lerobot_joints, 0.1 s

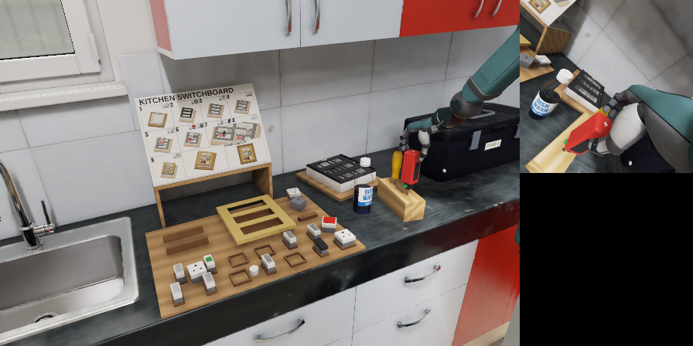R joints 94 10 132 -9 -1, 38 -490 225, -3 -17 -99, -5 -98 17, 57, tips 15 11 124, 21 82 125, 4 83 125. Torso joints 698. Base. Camera 871 258 652, -34 -84 -42, -92 40 -6
{"j1.pos": 94.2, "j2.pos": 10.3, "j3.pos": 132.0, "j4.pos": -9.1, "j5.pos": -1.3, "grip.pos": 59, "thumb_x.pos": 15.0, "thumb_y.pos": 10.8, "thumb_z.pos": 124.1, "index_x.pos": 21.2, "index_y.pos": 82.2, "index_z.pos": 125.2, "middle_x.pos": 3.9, "middle_y.pos": 82.5, "middle_z.pos": 125.3, "t1.pos": 698.3, "forward.pos": 0.0, "left.pos": 0.0, "turn_left.pos": 0.0}

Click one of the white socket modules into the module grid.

{"j1.pos": 94.3, "j2.pos": 4.9, "j3.pos": 131.4, "j4.pos": -2.5, "j5.pos": -1.3, "grip.pos": 59, "thumb_x.pos": 14.8, "thumb_y.pos": 10.9, "thumb_z.pos": 124.1, "index_x.pos": 21.2, "index_y.pos": 82.4, "index_z.pos": 125.2, "middle_x.pos": 3.9, "middle_y.pos": 82.3, "middle_z.pos": 125.2, "t1.pos": 698.3, "forward.pos": 0.1, "left.pos": 0.0, "turn_left.pos": 0.0}
